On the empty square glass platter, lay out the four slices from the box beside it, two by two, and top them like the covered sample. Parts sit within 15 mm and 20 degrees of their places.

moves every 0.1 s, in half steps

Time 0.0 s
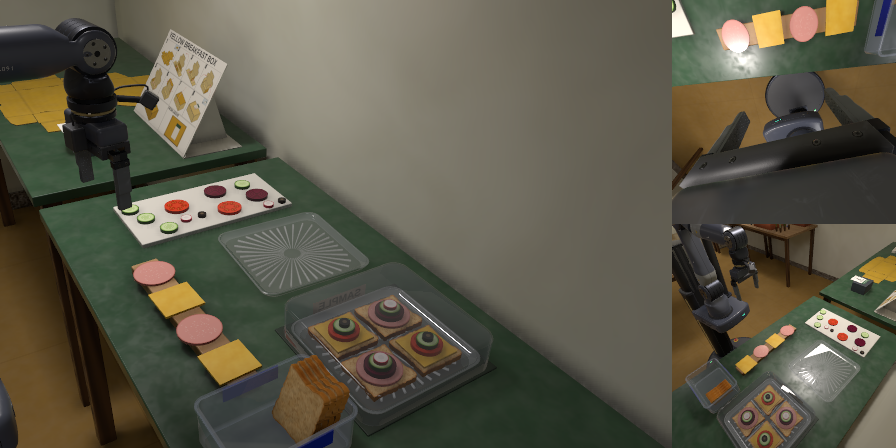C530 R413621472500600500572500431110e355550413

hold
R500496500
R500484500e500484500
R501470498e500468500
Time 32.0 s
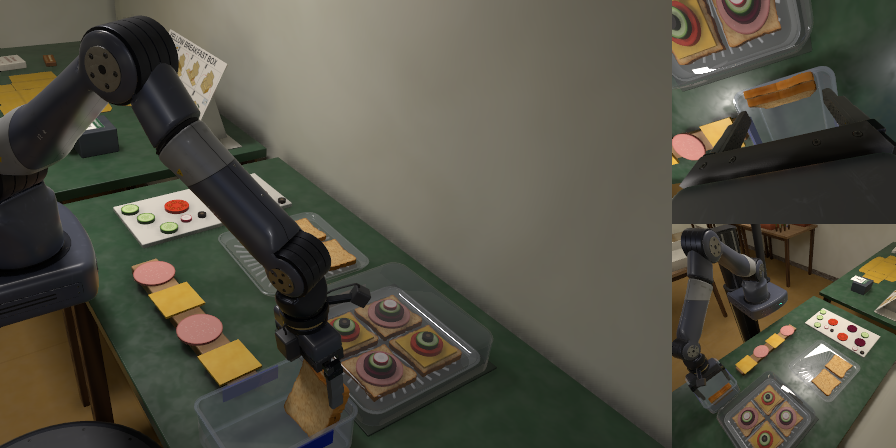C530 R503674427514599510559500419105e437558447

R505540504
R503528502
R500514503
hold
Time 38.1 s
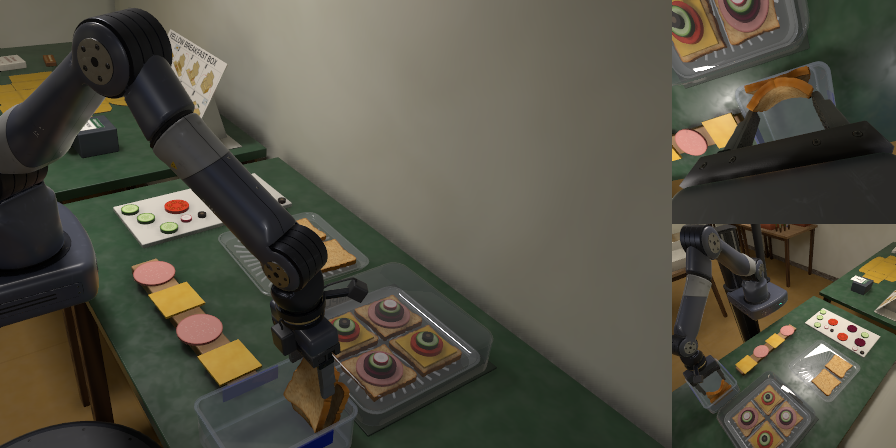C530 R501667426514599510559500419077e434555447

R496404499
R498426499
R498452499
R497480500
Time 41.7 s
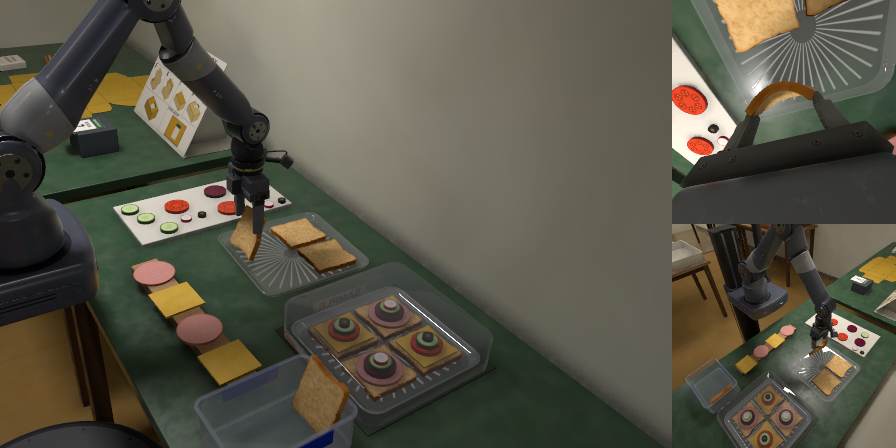C530 R462680551500600500555500416077e424552520

R532534521
R533532519
R528532516
R523532512500500500528
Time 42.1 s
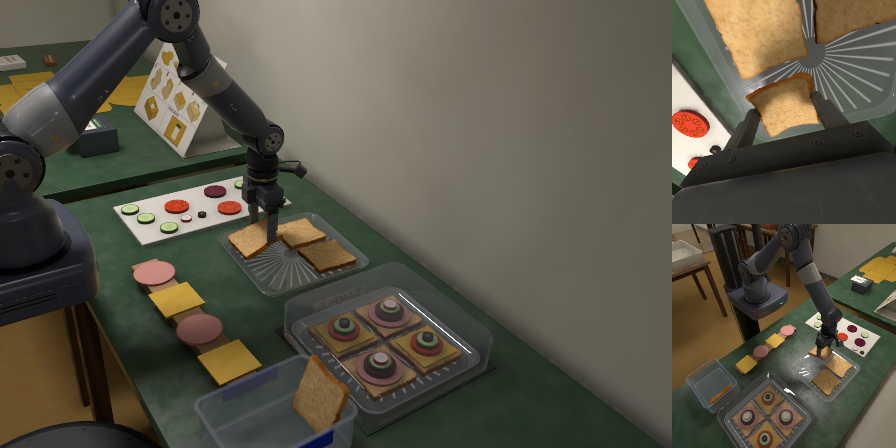C530 R469687556500600499555500416077e430560524

R517528510
R511522506
R503512502
hold
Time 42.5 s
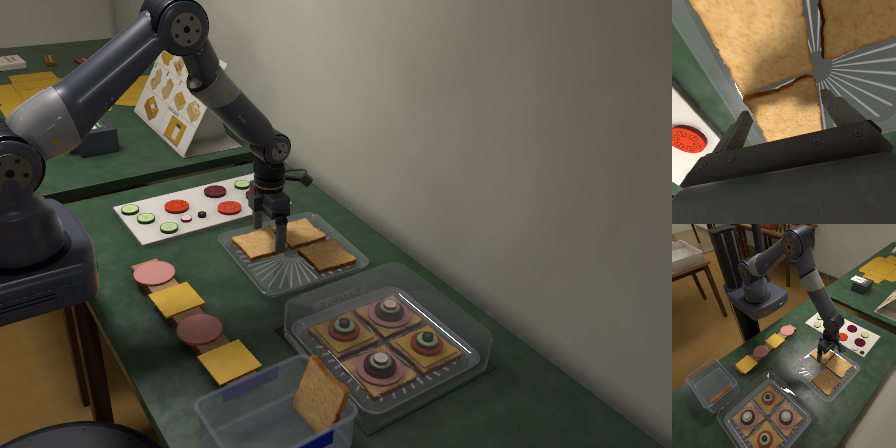C530 R471692557500600499555500416104e433566526

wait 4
R500498497
hold
R501498496
R501498496
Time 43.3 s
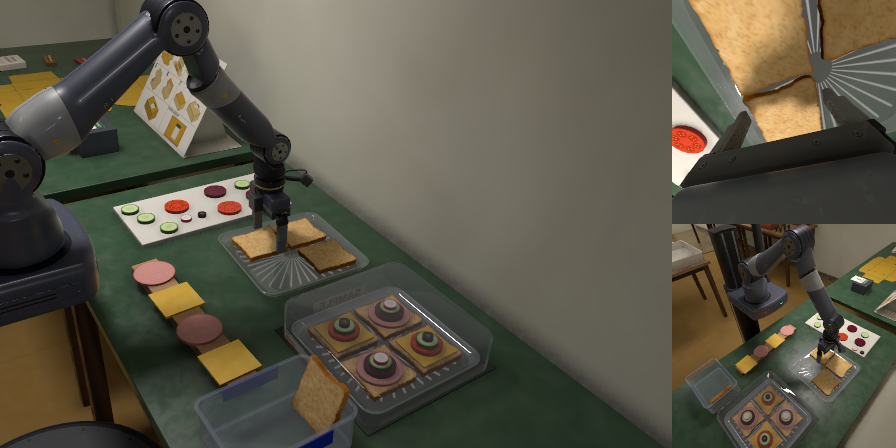C530 R472692557500600499555500416105e433566526

hold
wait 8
R500480490
R505462476
R513456445502500497500
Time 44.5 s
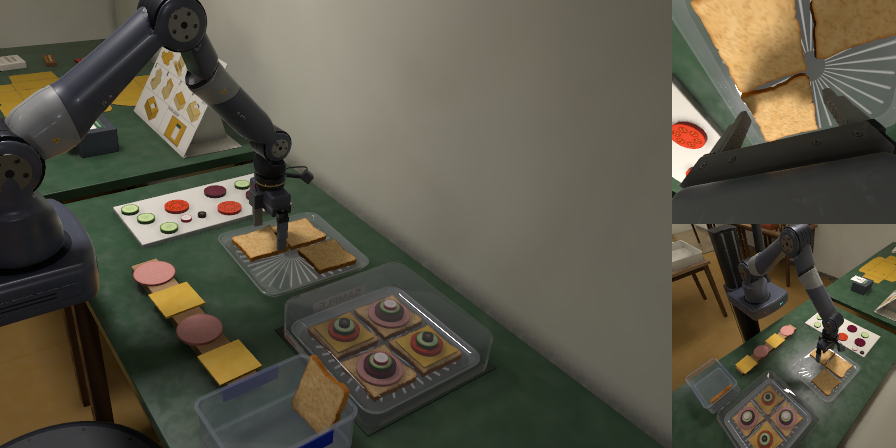C530 R472688555500600500555500416105e432562524

R522460414
R526464397502498497500
R526468395502498497500
R525472396502498497500
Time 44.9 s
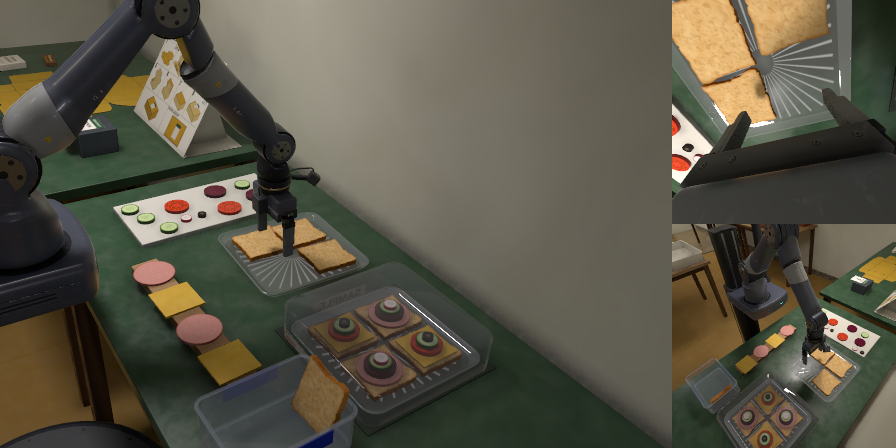C530 R477681535502600502556500417105e433554510

R526472395502498497500
R527472396502500497500
R526472395502500497500
R526476395501498496500
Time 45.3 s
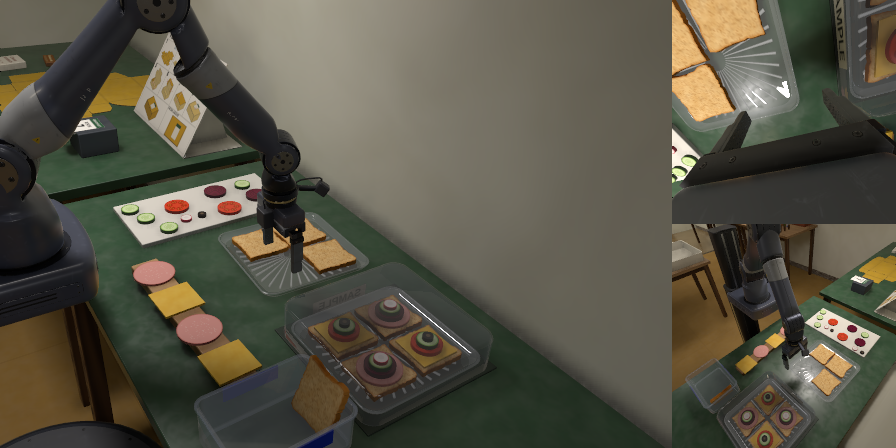C530 R483675512505600504556501417105e433548495

R527478393501498496500
R526482395
R527482393502500497500
R527482396504498495500
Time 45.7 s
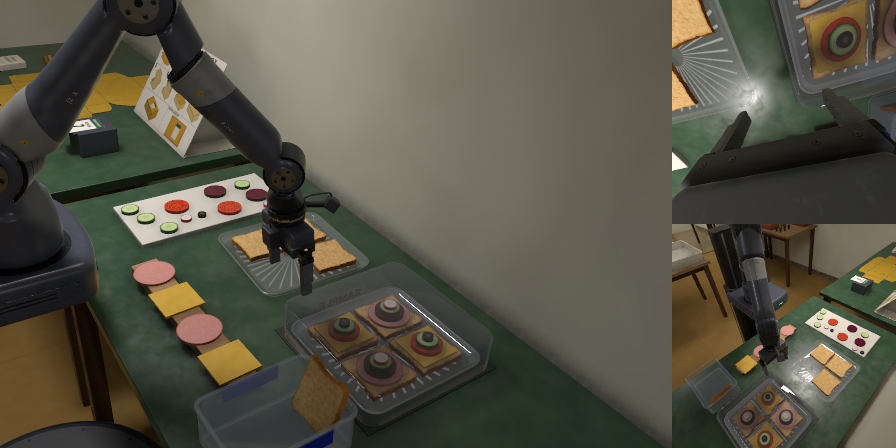C530 R489671489507600506557501418105e433546482

R527482396501498496500
R526486395501500496500
R526488395
R527490393502498497500
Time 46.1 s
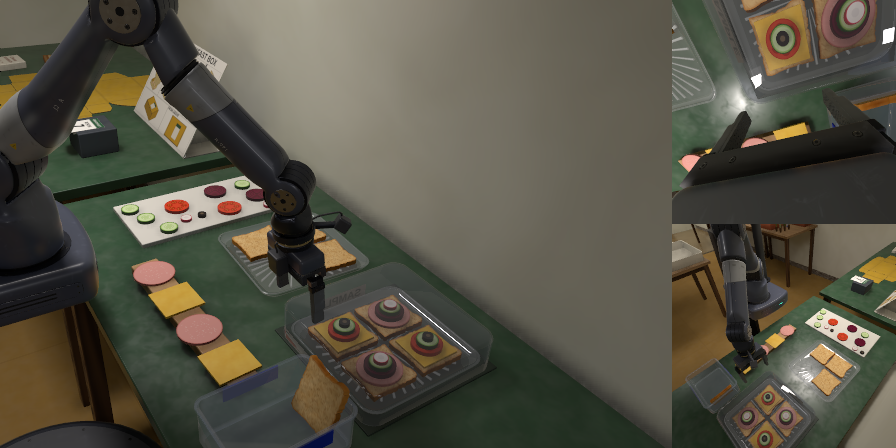C530 R495668466510599507558500418105e433547469

R529492394
R526494395501498496500
R526496395501498496500
R526496402502500497500
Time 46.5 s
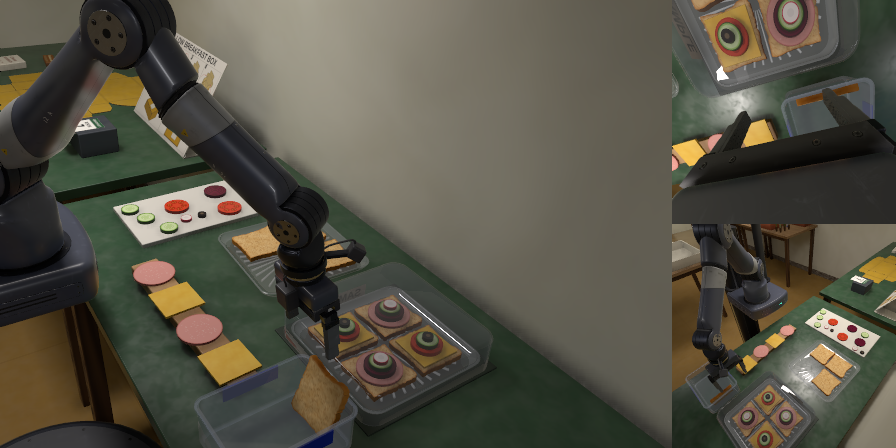C530 R501667443512599509559500420105e435551456

R522496414502500497500
R515496439
R509496462
R504496485
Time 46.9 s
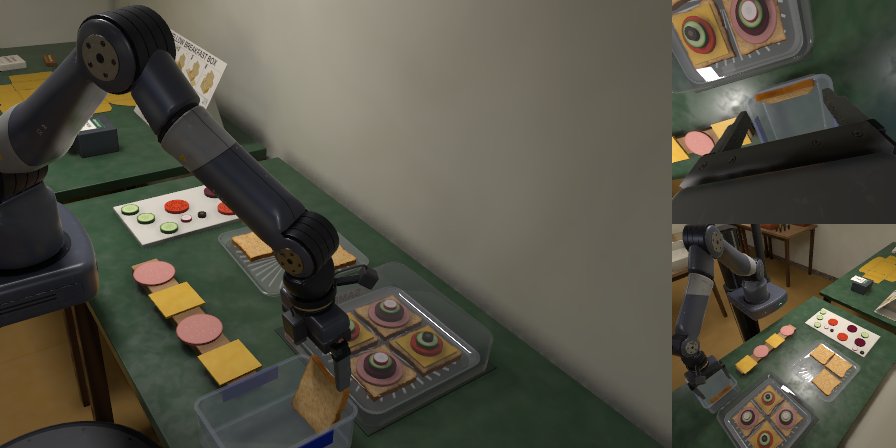C530 R505666429513599511560501420105e436556449

hold
R499500502
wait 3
R498498503
hold
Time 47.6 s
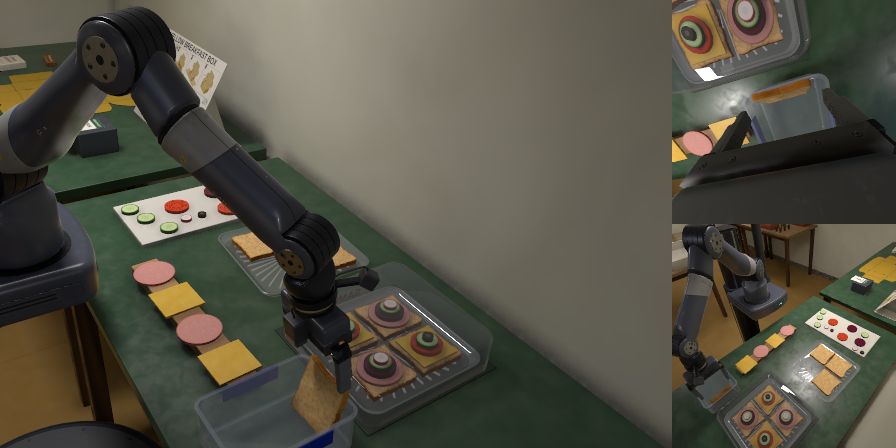C530 R505666428513599510559500420105e436556448

R498498503
hold
hold
hold
R499518502
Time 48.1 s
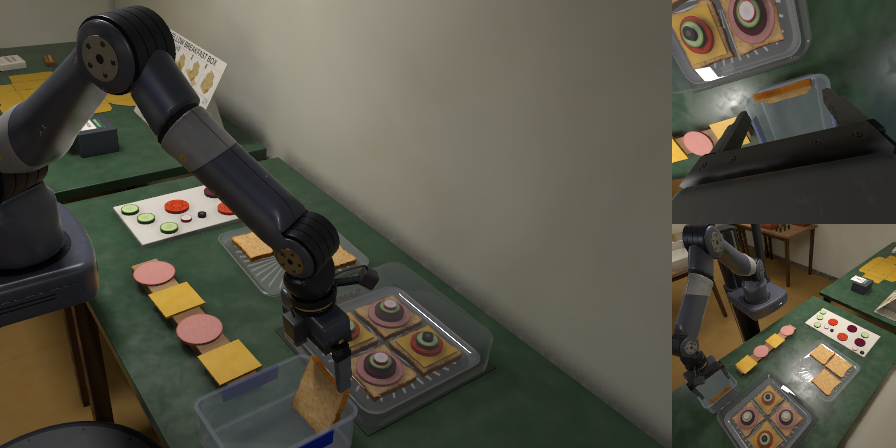C530 R505666428513599510559500420105e436556449

R500536500500502500500
R502548501
R505548504
R504542505
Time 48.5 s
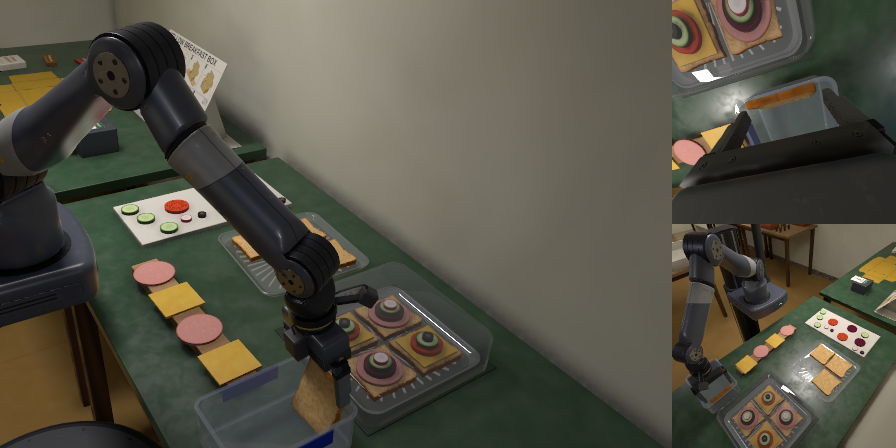C530 R506675429513599510559501419105e439561447

R502530504
R500514503
hold
hold
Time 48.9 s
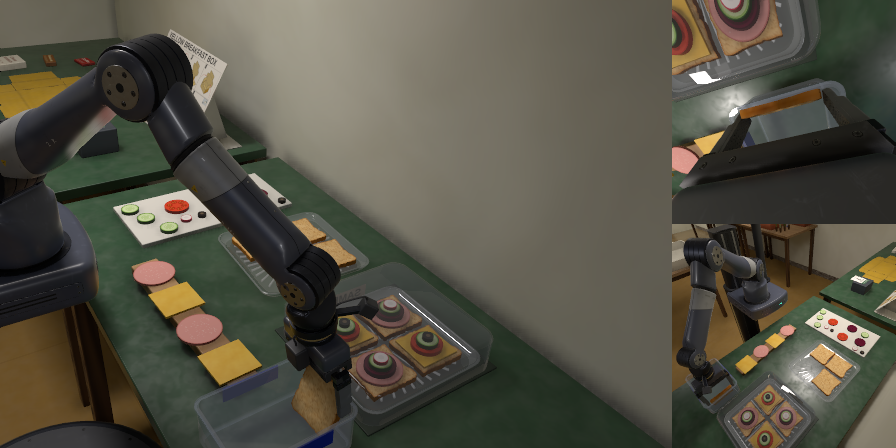C530 R506680429513599510559500419105e441564447

R499498502501500498472
hold
R498498499
hold
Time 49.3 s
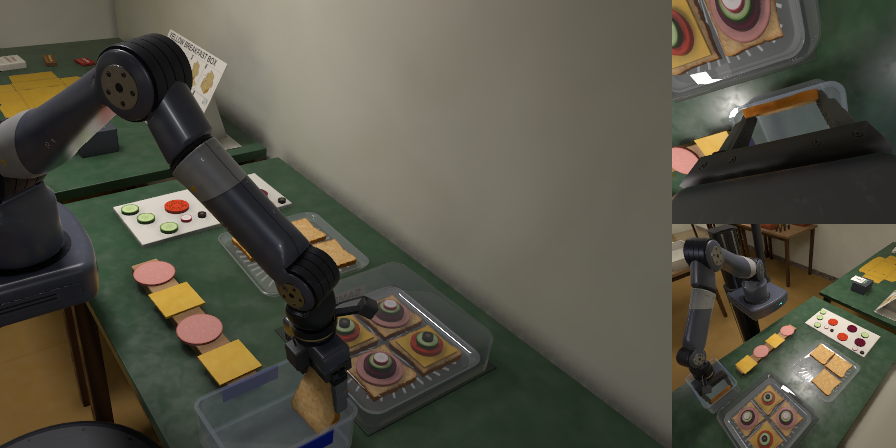C530 R506680429514598511559500419082e441564447

hold
R499498502498500499497
hold
hold
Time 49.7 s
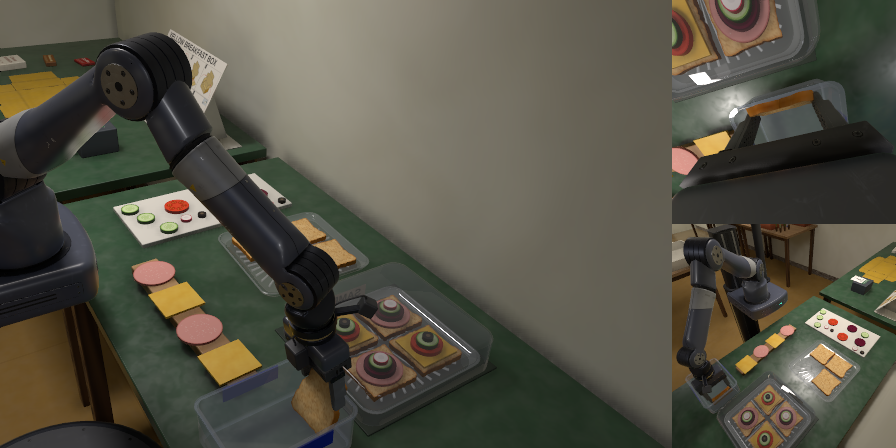C530 R506679429515598510559500419074e441564447

R496496499
R491482496
R486464492
R486436492500500500503
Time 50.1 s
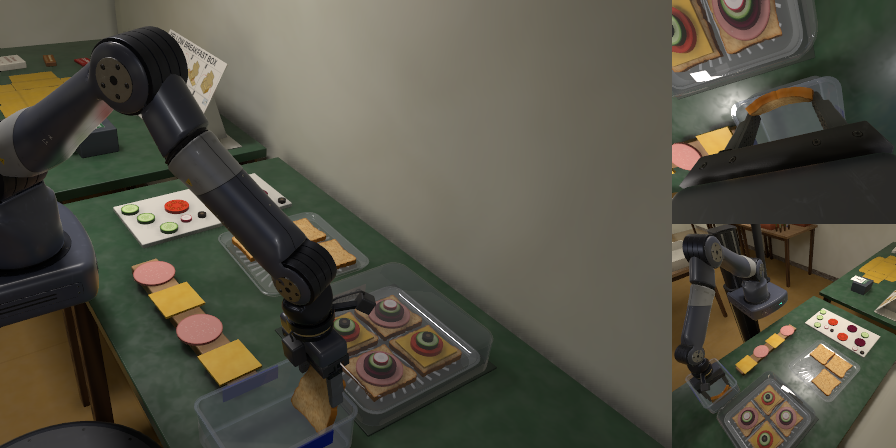C530 R505676428514598510559500419074e439561447

R490414493
R494402495500500500497
R496406499
R497426500500500500490
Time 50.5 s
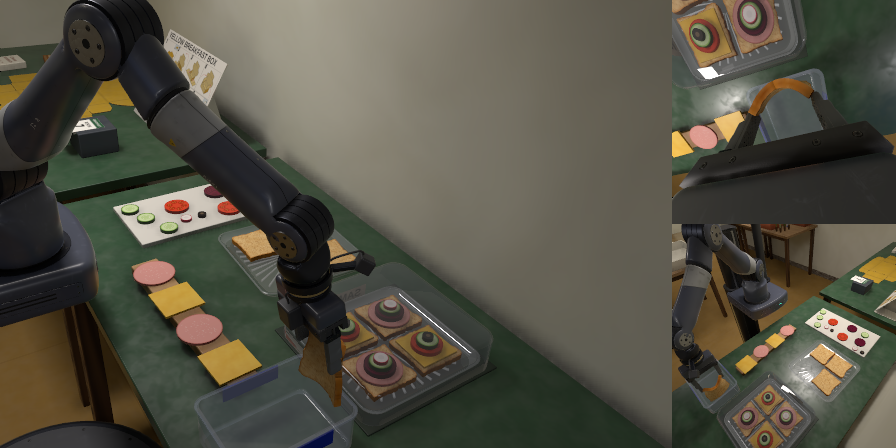C530 R503657427515598510559500419075e431551450

R497452500
R498478499502500501510
hold
hold
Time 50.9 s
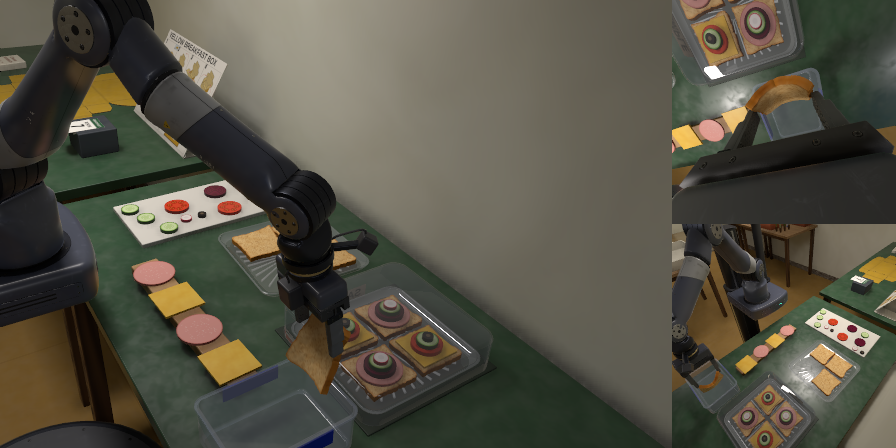C530 R503650427514598511559500419077e429548450

hold
hold
hold
hold
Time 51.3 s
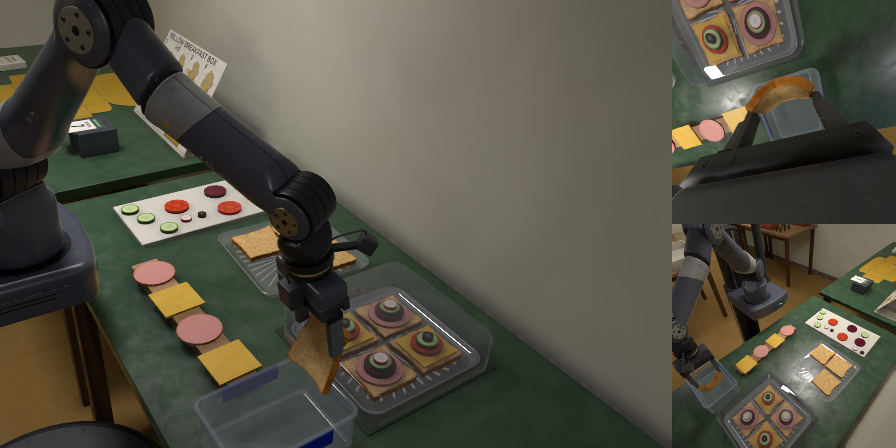C530 R503650427514598511559500419077e429548450

hold
hold
hold
hold
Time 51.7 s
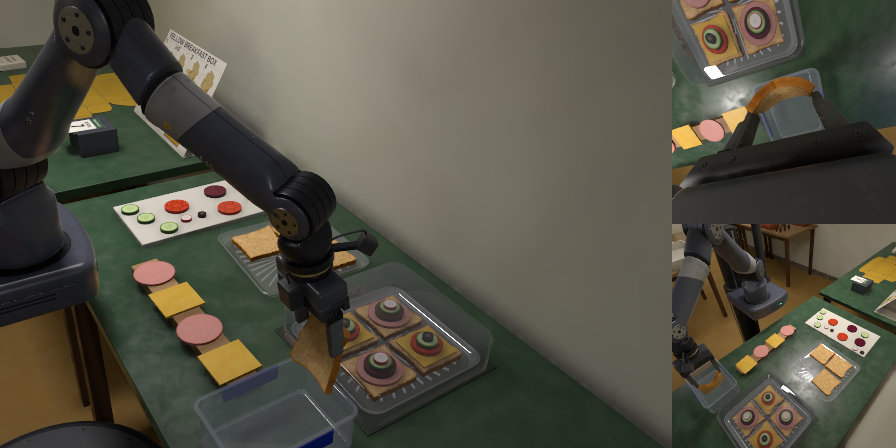C530 R503650427514598511559500419077e429548450

hold
R494488515
R488480536499500502500
R478482566496502502500
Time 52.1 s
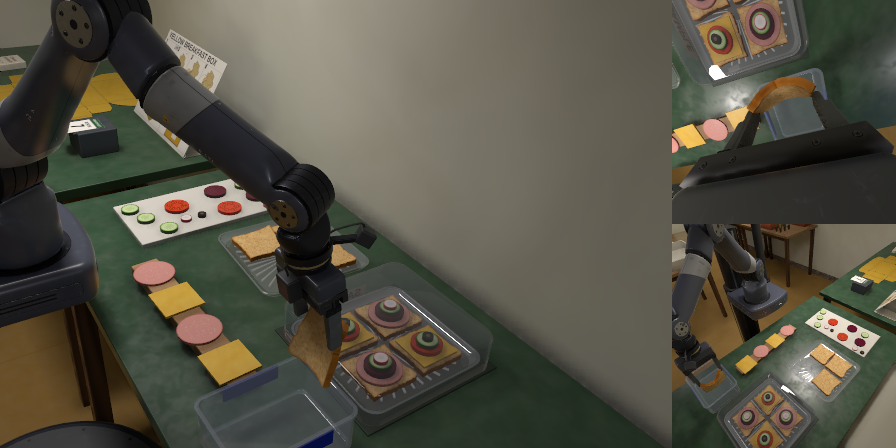C530 R502648431514599510559500419077e428546453

R470490590496502505500
R465494604496502505500
R465496608496502505500
R466500607496500505500
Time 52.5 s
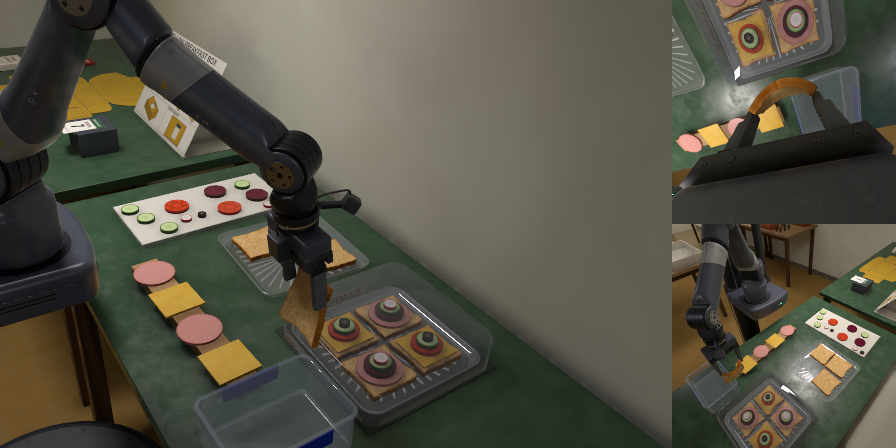C530 R496647452511599507557500418077e423539464

R467502605498500506500
R464506605
R464508605498502503500
R465506604496502505500
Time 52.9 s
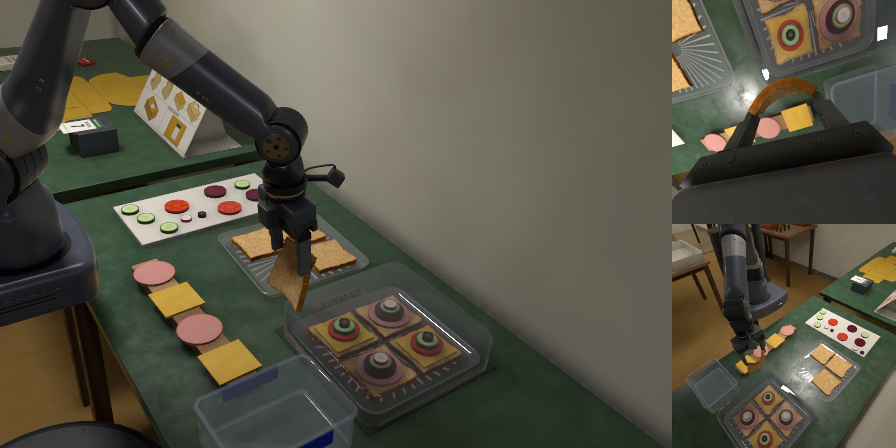C530 R488649474508600505557500418077e420536475

R467506605496502505500
R467514602498500506500
R467522602499500504500
R469534599499502504500
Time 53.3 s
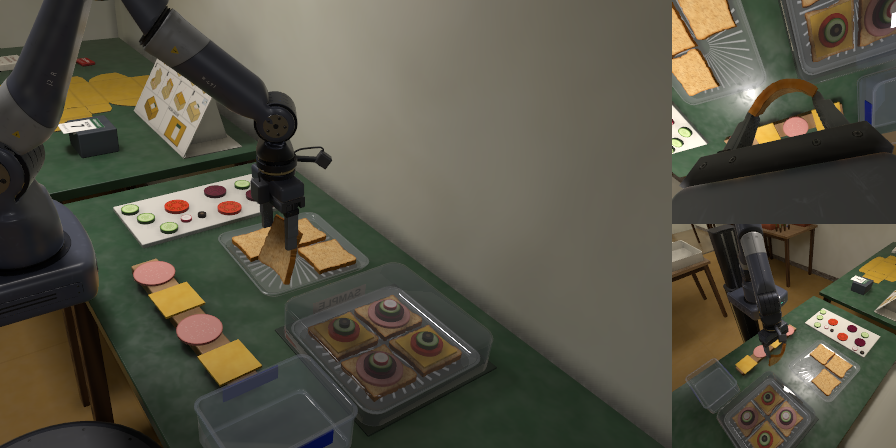C530 R482652497504600502556500417077e419535485

R471544593499502504500
R470558587498500503500
R473566580498500503500
R479566569
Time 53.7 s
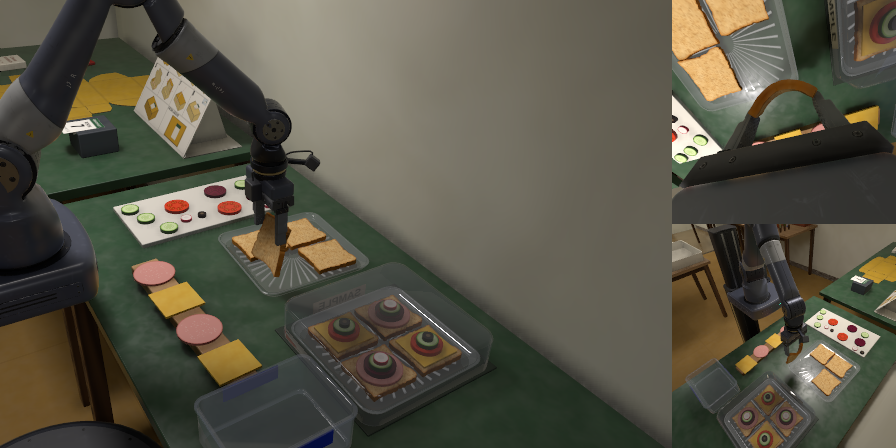C530 R476664516501600500555499417077e424541497

R486566559500502503500
R501560543
R515556531
R525546523
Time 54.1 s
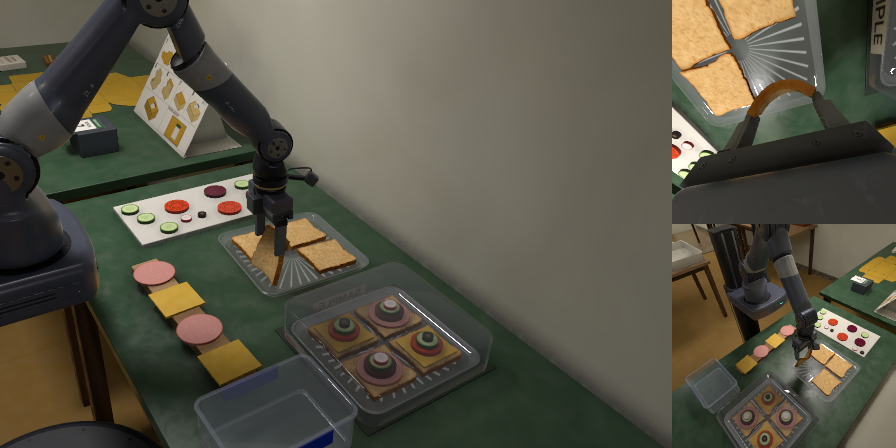C530 R476677527500600500555500416077e431550506

R532538521
R532534521
R532532521
R528532519
